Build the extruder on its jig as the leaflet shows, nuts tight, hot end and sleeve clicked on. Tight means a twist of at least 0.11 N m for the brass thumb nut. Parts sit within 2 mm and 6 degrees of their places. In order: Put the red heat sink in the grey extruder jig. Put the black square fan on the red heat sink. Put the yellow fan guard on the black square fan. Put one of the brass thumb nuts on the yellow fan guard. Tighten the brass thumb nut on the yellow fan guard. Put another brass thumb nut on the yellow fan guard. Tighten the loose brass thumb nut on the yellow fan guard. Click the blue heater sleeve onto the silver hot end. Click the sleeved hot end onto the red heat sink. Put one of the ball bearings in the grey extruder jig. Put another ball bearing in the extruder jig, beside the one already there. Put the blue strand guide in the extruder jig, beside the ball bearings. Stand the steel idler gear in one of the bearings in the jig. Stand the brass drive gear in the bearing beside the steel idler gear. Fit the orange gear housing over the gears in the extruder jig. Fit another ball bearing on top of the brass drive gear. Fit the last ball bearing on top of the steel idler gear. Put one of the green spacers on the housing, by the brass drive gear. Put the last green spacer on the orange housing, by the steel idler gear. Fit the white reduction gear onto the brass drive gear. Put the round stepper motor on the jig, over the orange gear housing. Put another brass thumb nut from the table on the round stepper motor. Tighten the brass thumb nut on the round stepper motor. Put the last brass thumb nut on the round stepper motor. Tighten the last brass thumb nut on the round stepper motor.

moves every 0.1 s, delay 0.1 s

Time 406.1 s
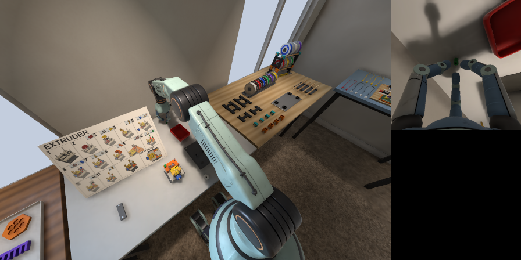C552 R453663401500600501468500405022t500481647i516509646m484509646e497571331 E464551

R501514500
R500511500
R500507500
hold
hold
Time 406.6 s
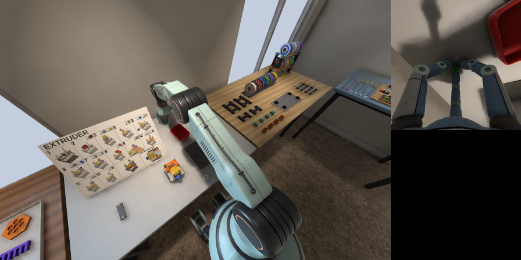C552 R453668400500600500468500405022t500481647i516509646m484509646e497574332 E464551

Rt500505500i496498500m504498500
hold
Rt500505500i496498500m504498500
Rt500505500i496498500m504498500
Rt500505500i496498500m504498500
Rt500505500i496498500m504498500
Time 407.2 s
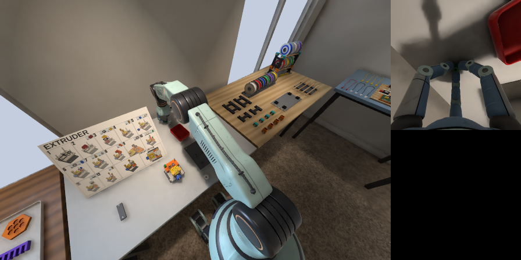C552 R453668400500600500468500405011t500487647i512507647m488507647e497574332 E464551

Rt500502499i498499499m502499499
Rt500504497i494496496m506496496
Rt500506496i491494494m509495494
Rm508495495
Ri492496496m507496496
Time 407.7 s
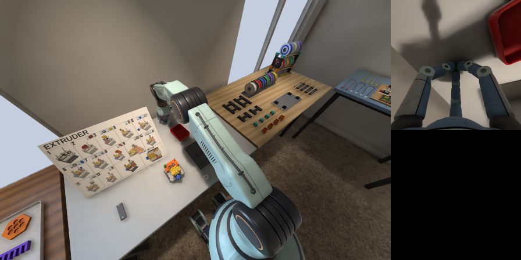C552 R453668400500600500468500405007t500489646i511506646m490506646e497574332 E464551

hold
Rm507497497
R500497499
R501485497500501500500
R502471493500503500500
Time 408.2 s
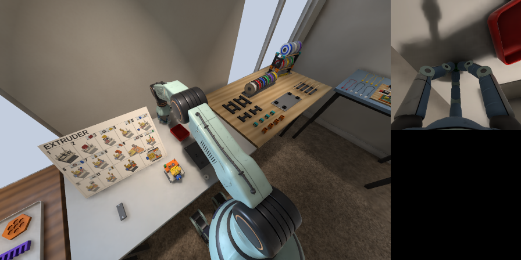C552 R453667400500600500468500405007t500489646i510506646m490506646e497572331 E464551

R506460482500509500500
R509453471500516500500
R510450465500521500500
R511450463499524500500
R512453458499530500500
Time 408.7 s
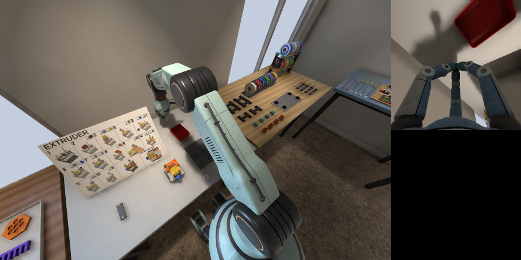C552 R457644387499600501444500417007t500489646i510506646m490506646e503545318 E464551

R514461453499536500500
R515479447499542500500
R516497443498548500500
R517509441498551500500i492495495m508497496
R517514440499551500500
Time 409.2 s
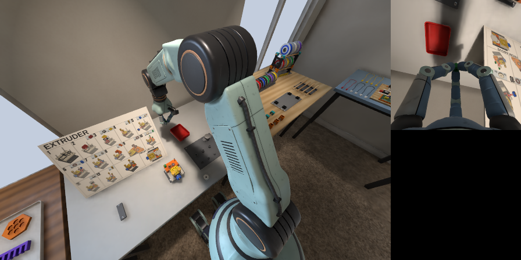C552 R465631360499600501402499479007t500489646i510506646m490506646e513524298 E464551

R518516440499549500500
R518516441499546500500
R516514446499539500500
R514514452499532500500
R510516465499521501500
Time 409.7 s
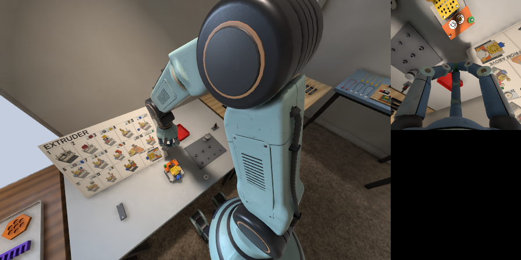C552 R474639329500600501418499557007t500489646i510506646m490506646e521516285 E464551

R506517479499512501500
R503511490
hold
hold
hold
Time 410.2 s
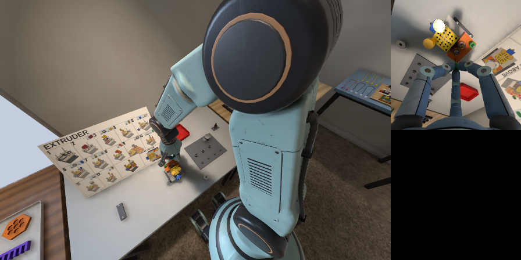C552 R476645321499600501428499570007t500489646i510506646m490506646e520516284 E464551

R500502500499500499500
R500503501499501499500
R500504501
R500503501
R500504500
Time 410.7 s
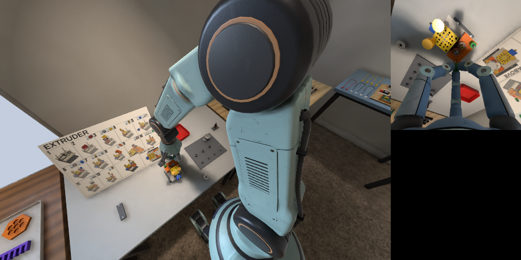C552 R476646321500600500429500570007t500489646i510506646m490506646e519516285 E464551

R500505500
R500506500
R500506500
R500506500
R500505500
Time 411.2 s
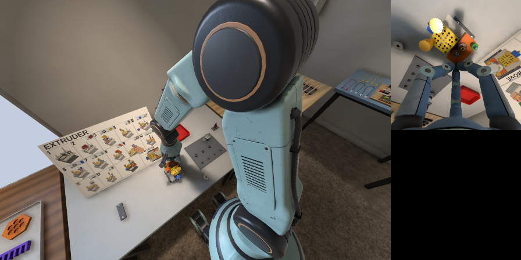C552 R476649321500600500429500570007t500489646i510506646m490506646e517517287 E464551

R500505500
R500506500
R500506500
R500505500
R500504500
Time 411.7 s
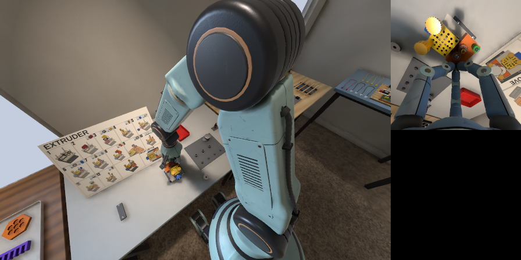C552 R477652321500600500429500570007t500489646i510506646m490506646e516519288 E464551

R500503500
hold
R500500500
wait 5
Rt500503499i496498498m504498498
Rt500501500i499500500m501500500
Rt500498500i502501500m498501500
Rt500497500i502501500m497502500
hold
Rm499501500
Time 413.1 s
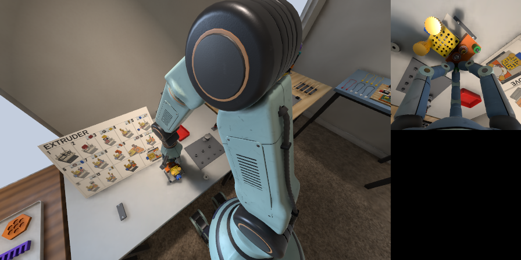C552 R477653321500600500429500570012t500487646i512507646m488507646e516519289 E464551

Rt500498500m499500500
hold
Rm499500500
Rt500499500i501500500
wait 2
R500488500
R502477501
R512473508
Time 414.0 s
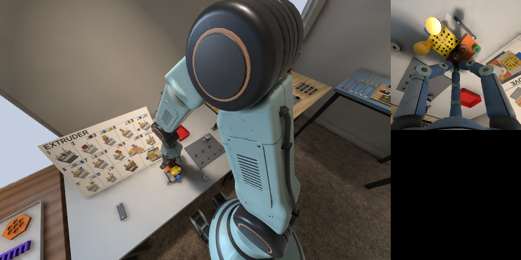C552 R477649321500600500429500570016t500484646i514507646m486508646e519517286 E464551

R523476516
R528484520
R529493520
R524498518
R518501514
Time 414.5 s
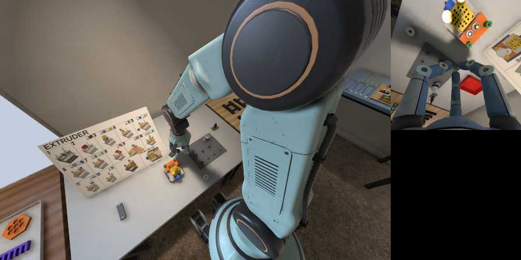C552 R489640330500600500429500570016t500484646i514507646m486508646e527514283 E464551

R510502507
hold
hold
hold
B500501500
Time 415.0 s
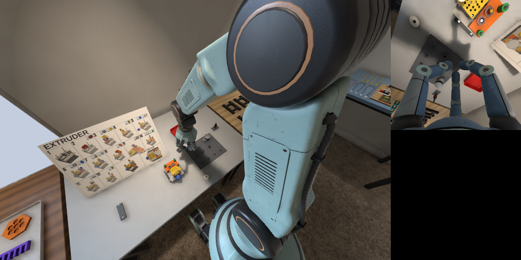C552 R493641333500600500429500570016t500484646i514507646m486508646e527514284 E464551

B500505500
B501510500
B501516500
B501521500
B502525500
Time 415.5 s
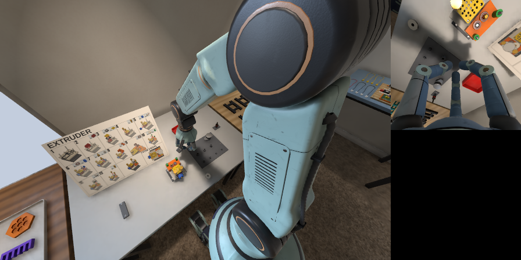C552 R493641332500600500429500570016t500484646i514507646m486508646e526514283 E464551

B502529499
B502532499
B502534500
B502536500
B502536500
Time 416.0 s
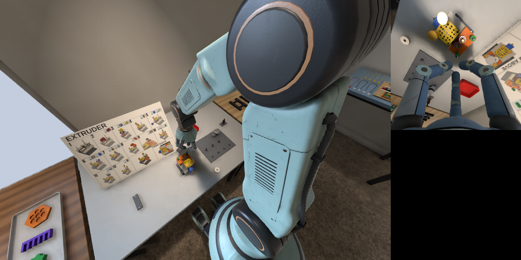C552 R493641333500600500429500570016t500484646i514507646m486508646e525514283 E464551

B502536499
B502535499
B502533500
B502531500
B502527500
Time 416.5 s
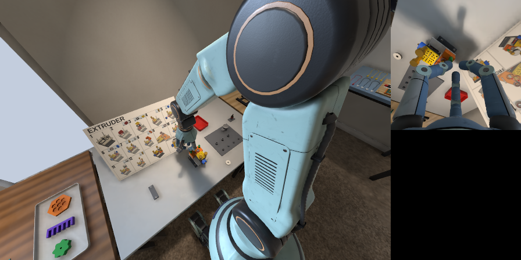C552 R493641333500600500429500570016t500484646i514507646m486508646e525514283 E464551

B502523500
B501518500
B501514500
B500508500
hold
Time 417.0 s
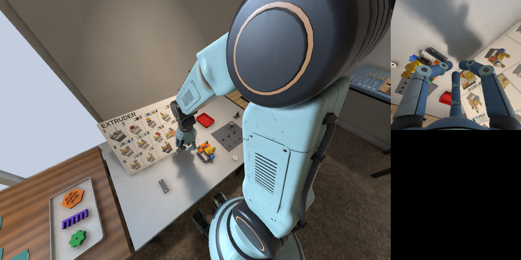C552 R493641333500600500429500570016t500484646i514507646m486508646e527514284 E464551

B500500499
B500501500
B500503500
B501504500
B501504500
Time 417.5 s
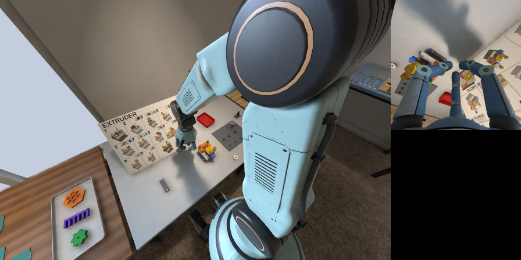C552 R493641333500600500429500570016t500484646i514507646m486508646e527514284 E464551

B500505500
B500506500
B500507500
B501508500
B501508500
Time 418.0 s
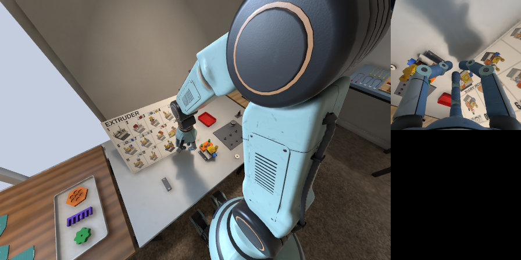C552 R493641333500600500429500570016t500484646i514507646m486508646e526514284 E464551

B500508500
B500509500
B501510500
B501510500
B501510499
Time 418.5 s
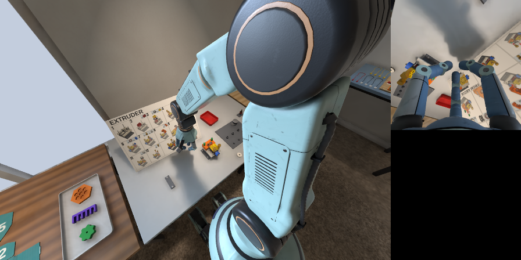C552 R493641333500600500429500570016t500484646i514507646m486508646e527514284 E464551

B500511499
B500511500
B501511500
B501511500
B501511500
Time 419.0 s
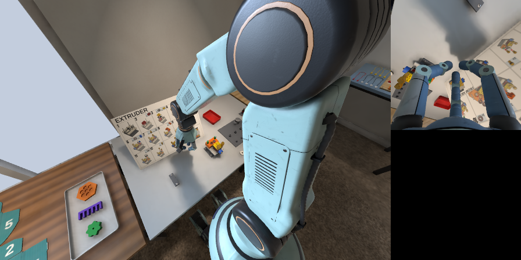C552 R493641333500600500429500570016t500484646i514507646m486508646e526514284 E464551

B501510500
B500510500
B500510500
B501510500
B501509500
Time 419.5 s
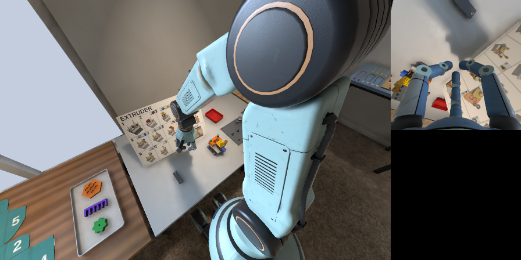C552 R493641333500600500429500570016t500484646i514507646m486508646e526514284 E464551

B500508500
B500507500
B501507500
B501507500
B500506500
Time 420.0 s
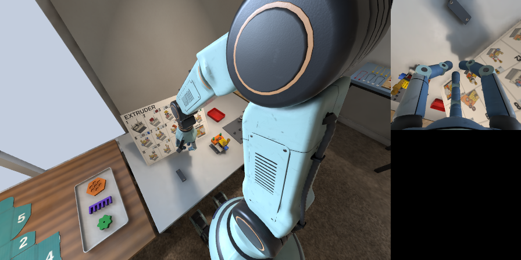C552 R493641333500600500429500570016t500484646i514507646m486508646e527514284 E464551

B500504500
B500503500
B500503500
hold
hold
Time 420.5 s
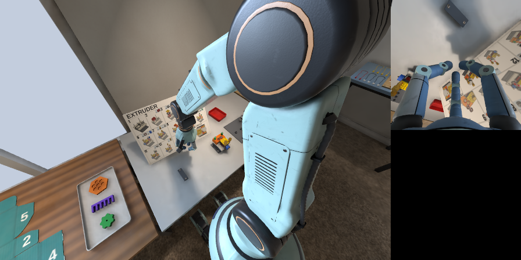C552 R493641333500600500429500570016t500484646i514507646m486508646e527514284 E464551

hold
hold
hold
hold
hold
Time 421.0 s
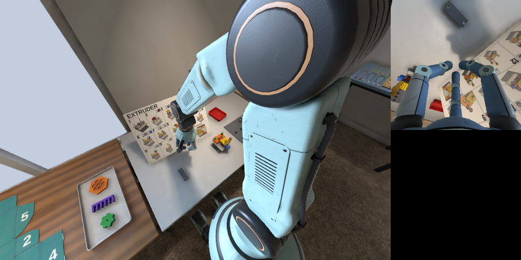C552 R493641333500600500429500570016t500484646i514507646m486508646e527514284 E464551

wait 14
R507489504500503500500t500490500i509506500m491505500
R516480509500507500500
R533484517500515500500
R548494524500524500500
R556501525500531500500
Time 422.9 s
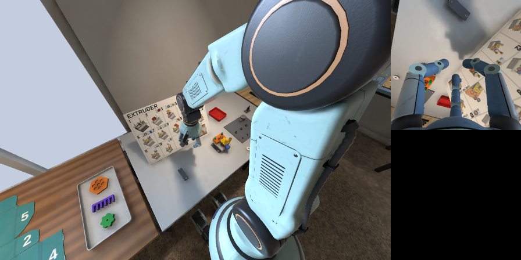C552 R503635338500600500441500581035t500475646i522513646m478512646e531512281 E464551

R560503523500536499500
R560503519500538499500
R562504516500540499500
R563507512500541499500
R563510508500540499500
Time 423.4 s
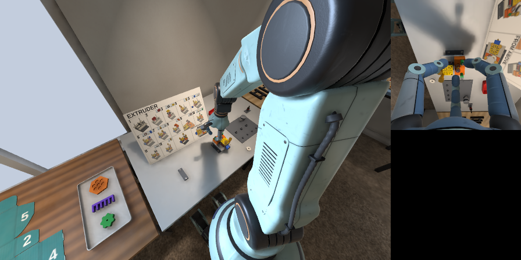C552 R536636349499600499507501600036t500474646i523513646m477513646e536513287 E464551

R562516504501539499500
R560523501501536499500
R556529498500531499500
R554534496500528499500
R547536494500522499500
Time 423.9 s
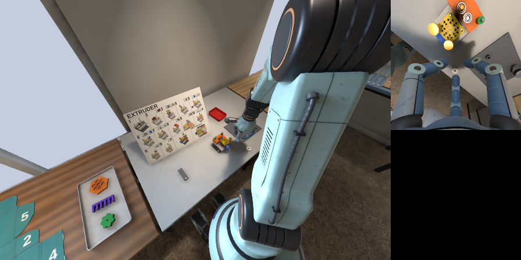C552 R568648350498600500567501575036t500474646i523513646m477513646e547519301 E464551

R537535494500516498500
R524533495500510498500
R511527497500505499500
R504516499
hold
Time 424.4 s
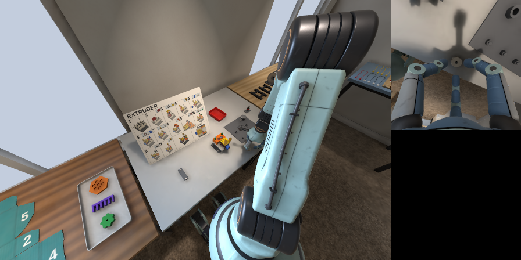C552 R582663347500600500581500558036t500474646i523513646m477513646e555526311 E464551

R500501500
hold
R500501500
R500506500
R500511501
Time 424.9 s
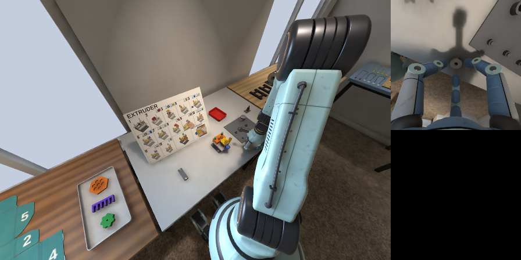C552 R582665347500600500581500558036t500474646i523513646m477513646e556527313 E464551

R500509501
hold
hold
Rt500505500i497498500m504498500
hold
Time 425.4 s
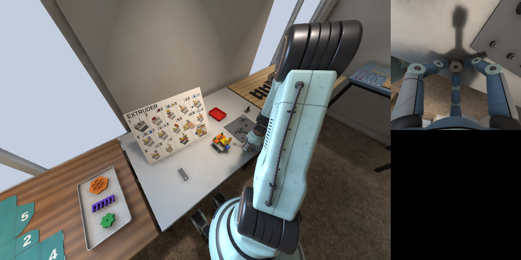C552 R582668347500600500581500558036t500474646i523513646m477513646e557528315 E464551

Rt500505500i497498500
Rt500505500i496498500m504498500
Rt500505500i496498500m504498500
Rt500505500i496498500m504498500
Rt500505500i496498500m504498500
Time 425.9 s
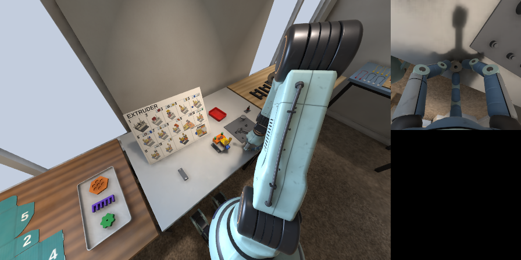C552 R582668347500600500581500558023t500482647i518511646m483510646e557528315 E464551

Rt500505500i496498500m504498500
Rt500505500i496498500m504498500
Rt500505500i496497500m504497500
Rt500505500i498499500m500499500
Rt500501499m502499499
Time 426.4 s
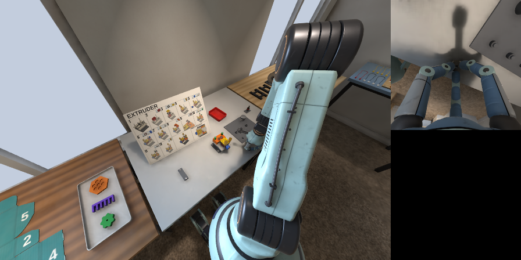C552 R582668347500600500581500558012t500489647i514508647m487507647e557528314 E464551

Rt500504498i494496497m506497497
Rt500507496i490494495m510494495
Rt500508496i489493494m511494494
hold
hold
R497487500500499500500
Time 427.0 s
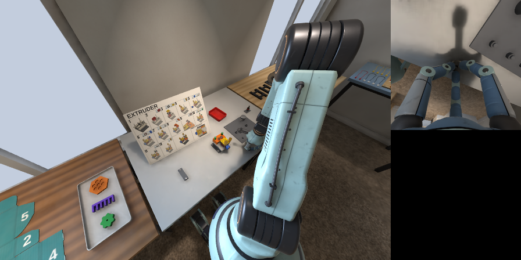C552 R582668347500600500581500558012t500490647i514508647m487507647e557528314 E464551

R492471501500497500500
R479461502500493500500
R465457505500487500500
R456458506500482500500
R451460507499478500500
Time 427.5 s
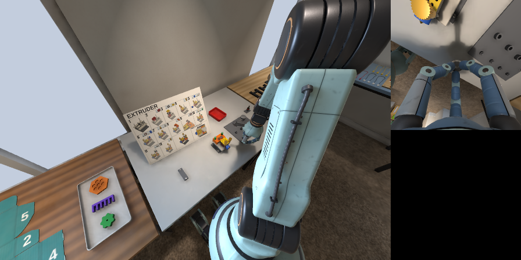C552 R569648349501600501569499572012t500490647i514508647m487507647e545517298 E464551

R446466508499474501500
R445477509500473501500
R446493509500476501500
R453510508499481501500
R469522506499488501500
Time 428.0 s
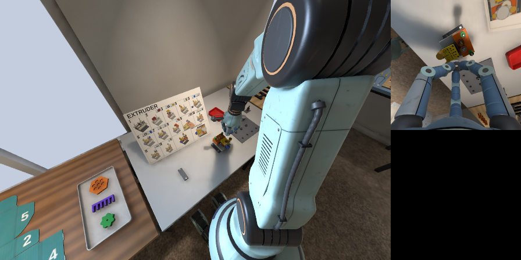C552 R541640354501600500532500595012t500490647i514508647m487507647e537515292 E464551

R486525503500495501500
R495517500
hold
hold
hold
